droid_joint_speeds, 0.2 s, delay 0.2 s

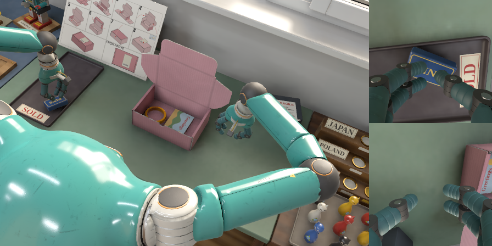R joints 92 73 -74 104 90 -70 -39, 529 -228 904, 17 14 -98, -2 99 14, 32, tips 0 -25 145, 12 23 146, -12 24 146. L joints 70 91 -69 111 88 -70 30, 420 388 826, 0 1 -100, -99 15 0, 9, tips 0 14 146, 12 -13 147, -12 -12 147. Torso joints 442. Base. Camera -273 -330 1861, 61 20 -77, 44 -89 11

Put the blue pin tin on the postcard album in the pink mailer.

[0.00, 0.00, 0.00, 0.00, 0.00, 0.00, 0.00, 0.75, 0.000, 0.000, 0.000, 0.000, 0.000, 0.000, 0.000, 0.000, 0.000, -0.05, 0.02, 0.03, -0.15, 0.24, 0.07, -0.45, 0.86, 0.000, 0.067, 0.000, 0.000, -0.068, 0.000, 0.000, -0.068, 0.001, 0.000, 0.000, 0.000, 0.00]
